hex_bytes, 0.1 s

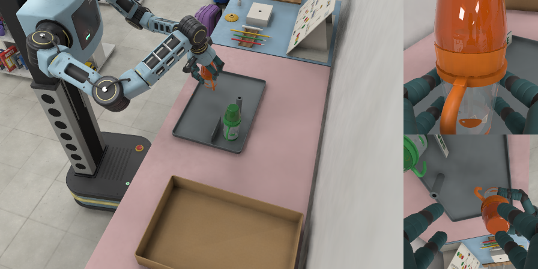R 15 810 968, 22 92 31, -79 -1 61, 58, tips 19 -37 131, 19 37 131, -19 37 131, -19 -37 131. L 20 941 1084, 48 42 -77, -88 24 -42, 51, tips 19 33 131, 19 -34 131, -19 -33 131, -19 33 131. Base. Camera 1060, -1 77 64, 100 1 0

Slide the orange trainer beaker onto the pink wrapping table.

86C7127C88E47FB8087B88008008008008008008008008008008008007917457AA8AA82F7AAADF800800800800800800800800800800800800800800800
